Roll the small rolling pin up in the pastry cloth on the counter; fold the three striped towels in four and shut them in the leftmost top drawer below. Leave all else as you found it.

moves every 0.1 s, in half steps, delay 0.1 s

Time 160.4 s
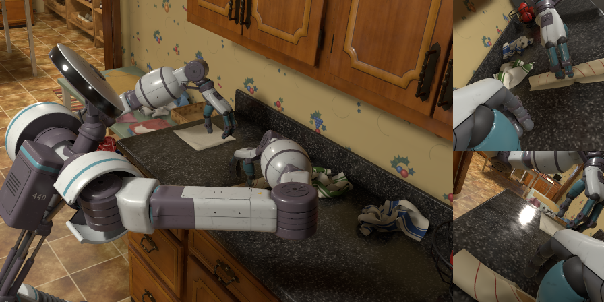C529 R529751654494599511450488586062t521517653i530599655m506599654e551684516 L507730713500600500412500548045t521474653i530409655m506409654e387729732

R500528500498500499500t500507500i500497500
R501524498t500502500i500497500m500498500
R503520499i500499500m500499500
R501512498t500504500i500497500m500498500
R500506500t500499500i500498500
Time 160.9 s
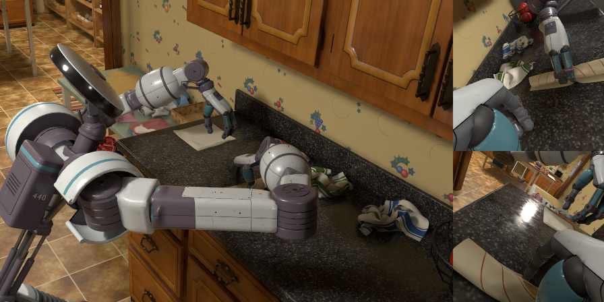C529 R529756653495599509451489586054t521522653i530596655m506597654e551686517 L507730713500600500412500548045t521474653i530409655m506409654e387729732

Rt500499500m500499500
Rt500498500m500498500
Rt500501500i500498500
Rt500505500i500494500m500495500
Rt500509500i500491500m500493500
Rt500511500m500490500
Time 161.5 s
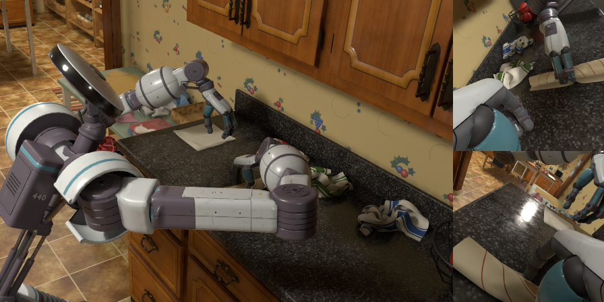C529 R529757653495599509451489586047t521525653i530590655m506593654e551686517 L507730713500600500412500548045t521474653i530409655m506409654e387729732

Ri500494500m500490500
Rt500502499i500495499m500499500
Rt501509498i500491498m500497499
Rt501516496i500487497m500495498
hold
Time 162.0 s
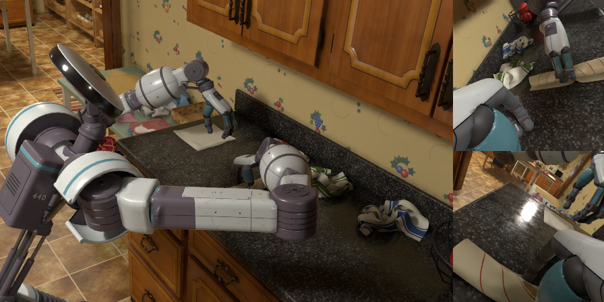C529 R529757653495599509451489586037t521529653i530585655m506587654e551686517 L507730713500600500412500548045t521474653i530409655m506409654e387729732

hold
hold
Ri499488497
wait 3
R500500500
R500498494
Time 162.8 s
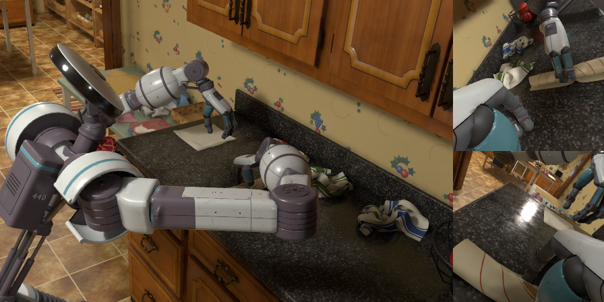C529 R529757653495599509451489586037t521529653i530585655m505587654e551686517 L507730713500600500412500548045t521474653i530409655m506409654e387729732

R503490477496498498500
R506484459494496498500
R509482452495494496500
R514488450497494497500
R521492448496496498500
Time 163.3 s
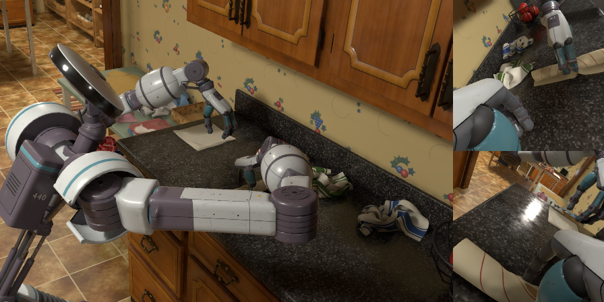C529 R530755646496600507448492585036t521529653i530585655m505587654e550684511 L507730713500600500412500548045t521474653i530409655m506409654e387729732

R525496443494496498500e490508455 Le501500498
R529496440494496498500
R532498438494496498500
R536496435494496498500
R538496434494496498500
